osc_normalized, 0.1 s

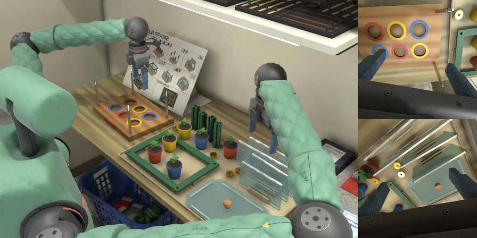R 716 -33 204, 0 0 -100, 0 -100 0, 110. L 486 488 201, 0 -2 -100, 1 -100 2, 110. Base. Camera 115 -848 920, 31 78 -55, 93 -37 0

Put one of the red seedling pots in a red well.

[0.000, 0.000, 0.000, 0.000, 0.000, 0.000, -1.00, -0.004, 0.001, -0.009, -0.016, -0.006, 0.010, -1.00, 0.000, 0.000, 0.000]
